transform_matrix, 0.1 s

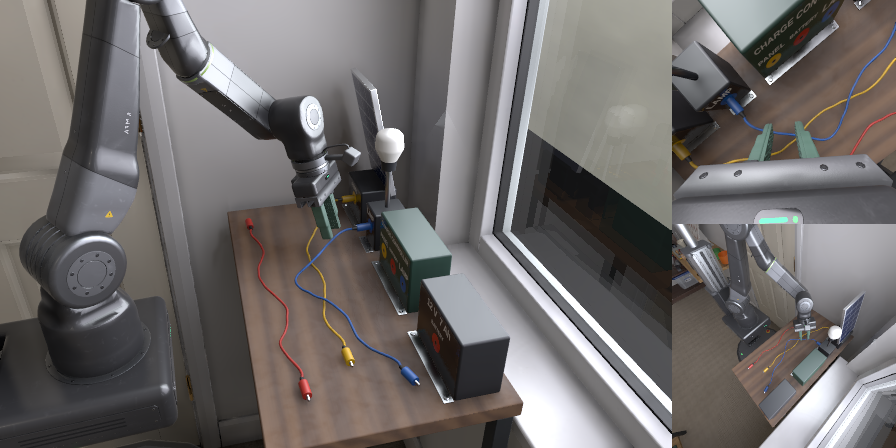R 497 115 879, 21 -15 -97, -61 -79 -1, 30. Camera 233 -812 1464, 24 82 -51, 96 -29 -1
matrix: 0.764 -0.610 0.210 0.497 -0.590 -0.793 -0.152 0.115 0.259 -0.008 -0.966 0.879; gripper: 0.030

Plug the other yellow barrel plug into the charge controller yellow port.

matrix: 0.601 -0.783 0.159 0.483 -0.757 -0.622 -0.203 0.048 0.258 0.001 -0.966 0.879
